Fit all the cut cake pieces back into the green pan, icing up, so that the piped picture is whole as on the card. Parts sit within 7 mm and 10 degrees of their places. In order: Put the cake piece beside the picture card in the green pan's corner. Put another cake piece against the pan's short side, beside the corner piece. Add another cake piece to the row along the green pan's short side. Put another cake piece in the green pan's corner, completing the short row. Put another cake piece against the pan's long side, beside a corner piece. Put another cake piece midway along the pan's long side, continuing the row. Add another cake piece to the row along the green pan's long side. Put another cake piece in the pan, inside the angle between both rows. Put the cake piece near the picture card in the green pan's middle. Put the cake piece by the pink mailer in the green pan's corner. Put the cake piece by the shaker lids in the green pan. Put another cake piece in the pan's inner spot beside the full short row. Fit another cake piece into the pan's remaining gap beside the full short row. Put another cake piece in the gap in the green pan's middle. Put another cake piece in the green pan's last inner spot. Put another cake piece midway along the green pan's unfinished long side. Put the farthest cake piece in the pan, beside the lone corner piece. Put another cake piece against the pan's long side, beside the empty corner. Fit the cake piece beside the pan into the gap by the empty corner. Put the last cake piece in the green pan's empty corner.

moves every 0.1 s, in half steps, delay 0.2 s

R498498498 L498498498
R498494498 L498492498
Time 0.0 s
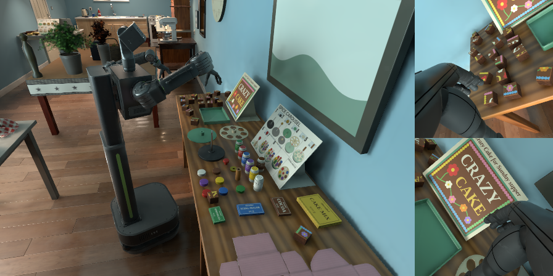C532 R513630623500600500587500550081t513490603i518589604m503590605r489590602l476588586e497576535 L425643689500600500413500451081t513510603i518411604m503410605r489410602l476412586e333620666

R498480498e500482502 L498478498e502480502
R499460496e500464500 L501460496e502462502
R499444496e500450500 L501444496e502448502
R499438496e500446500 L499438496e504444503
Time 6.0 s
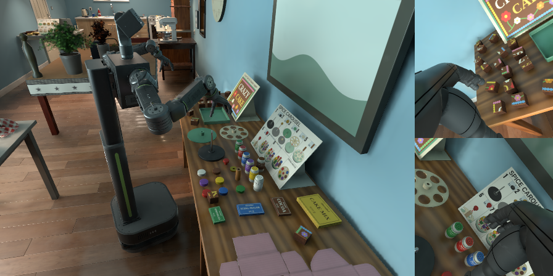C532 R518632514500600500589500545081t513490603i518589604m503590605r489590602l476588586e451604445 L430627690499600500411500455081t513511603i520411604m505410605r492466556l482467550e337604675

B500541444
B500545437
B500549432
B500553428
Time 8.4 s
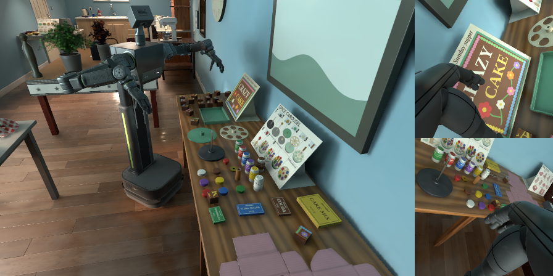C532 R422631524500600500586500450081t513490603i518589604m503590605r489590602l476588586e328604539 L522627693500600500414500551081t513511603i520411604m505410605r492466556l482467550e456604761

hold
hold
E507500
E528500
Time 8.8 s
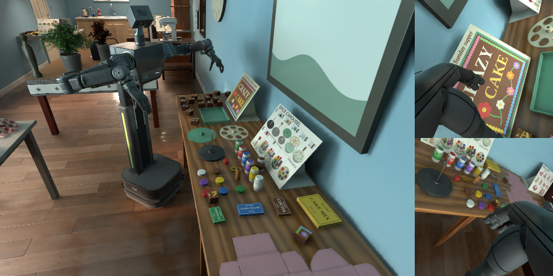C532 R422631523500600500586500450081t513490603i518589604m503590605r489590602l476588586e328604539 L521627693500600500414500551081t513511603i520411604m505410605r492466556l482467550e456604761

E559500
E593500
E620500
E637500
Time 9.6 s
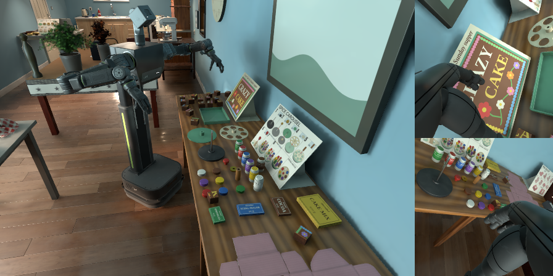C532 R422631523500600500586500450081t513490603i518589604m503590605r489590602l476588586e328604539 L521627693500600500414500551081t513511603i520411604m505410605r492466556l482467550e456604761

E547500
hold
hold
hold
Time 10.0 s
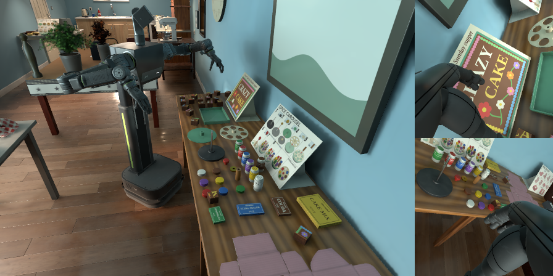C532 R422631523500600500586500450081t513490603i518589604m503590605r489590602l476588586e328604539 L521627693500600500414500551081t513511603i520411604m505410605r492466556l482467550e456604761

hold
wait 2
L506510510500494502500t500496501i500507501m500504500
L516522518498484502500t500491501i500512501m500509500e498516498
L535546537495468505500t500489501i500514501m500512500
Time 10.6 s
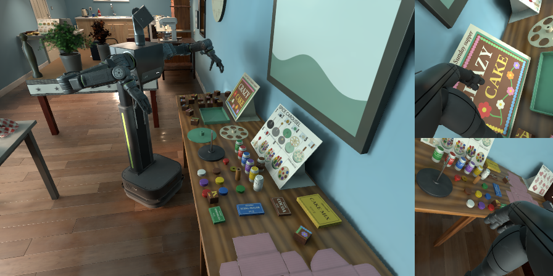C532 R422631523500600500586500450081t513490603i518589604m503590605r489590602l476588586e328604539 L522628693500600500413499550081t513510603i520413605m505411605r492466556l482467550e456604761

L552566553493454505500t500487500i500512500m500512500e495528497
L564586568490444506500t500489500i500504500m500511500
L573598576490436506500t500495500i500504500m500505500
L576604579488432506500t500497500i500501500m500501500e512512492
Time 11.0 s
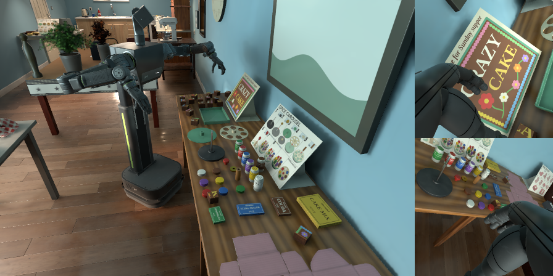C532 R422631523500600500586500450081t513490603i518589604m503590605r489590602l476588586e328604539 L528636700497600497405498532059t513497604i520427606m505424605r492466556l482467550e455608761

L578604581488430506500t500494500i500504500m500501500r500500499l500500499
L578604581487432503500t500498500i500501500m500502500r500501500
L578604581487432501500t500495500i500502500m500504500r500500499
L576604581488430499500t500502500i500499500m500501500r500500501
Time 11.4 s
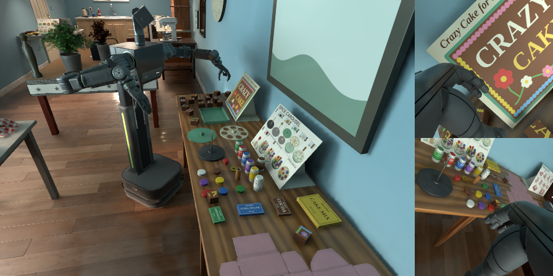C532 R422631523500600500586500450081t513490603i518589604m503590605r489590602l476588586e328604539 L542654713495599488400494493050t513491604i520430606m505427605r492466555l482467550e459608760

L573602582488430497500
L570594582491434496500
L565580576491440496500
L551560555493454494500e596456405
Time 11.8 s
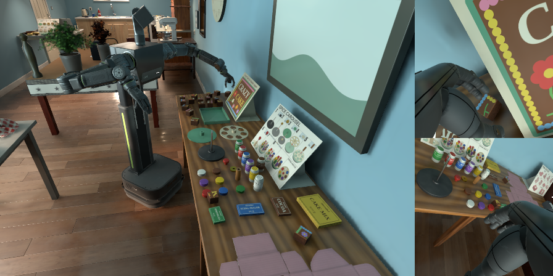C532 R422631524500600500586500450081t513490603i518589604m503590605r489590602l476588586e328604539 L555673726501598479411491455049t513491605i520430606m505429605r492467556l482467550e474595752

L536540533495470495500e566486427
L519520517499484496500
hold
hold
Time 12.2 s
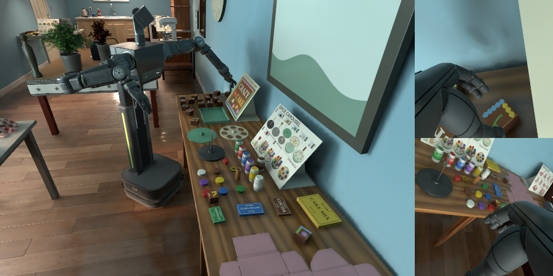C532 R422631523500600500586500450081t513490603i518589604m503590605r489590602l476588586e328604539 L564683735509597475425490434050t513492604i520429606m505429605r492466556l482467550e487589739

hold
hold
hold
hold
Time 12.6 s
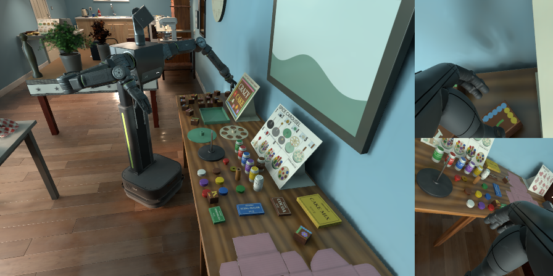C532 R422631523500600500586500450081t513490603i518589604m503590605r489590602l476588586e328604539 L565684735510597476426491433050t513492604i520429606m505429605r492466556l482467550e487589738

hold
L496496499
hold
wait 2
L493490515
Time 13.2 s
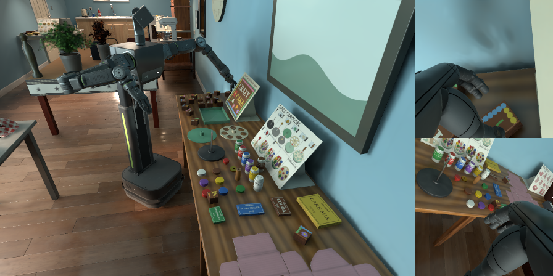C532 R422631523500600500586500450081t513490603i518589604m503590605r489590602l476588586e328604539 L565683735510597476426491433050t513492604i520429606m505429605r492466556l482467550e487589738

L485480531
L474468562498498500500
L461464588500496500500e413538585
L459476591e377608597
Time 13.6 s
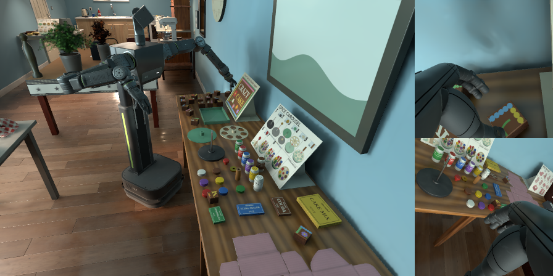C532 R422632523500600500586500450081t513490603i518589604m503590605r489590602l476588586e328604539 L563680740510597476427491433050t513492604i520429606m505429605r492466556l482467550e483589743

L458492583498498502500e382642576
L459504573498498502500e404622544
L455502590
L449498614500496500500
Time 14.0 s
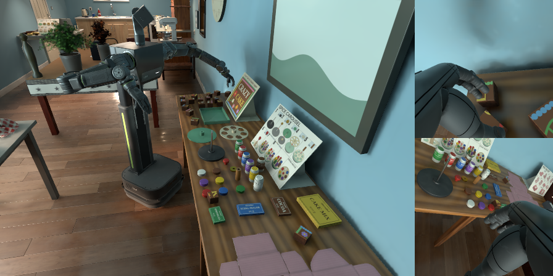C532 R422631524500600500586500450081t513490603i518589604m503590605r489590602l476588586e328604539 L555678757510596475428489432050t513492604i520429606m505429605r492466556l482467550e464607757

L441498630500494500500
L438498636
L442500630502494500500
L446500621
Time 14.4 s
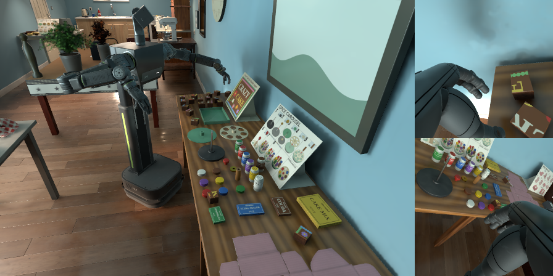C532 R422631523500600500586500450081t513490603i518589604m503590605r489590602l476588586e328604539 L546677778510596475430489430050t513492604i520429606m505429605r492466556l482467550e453615760

L458498595502496500500
L470498567
L483498539
hold
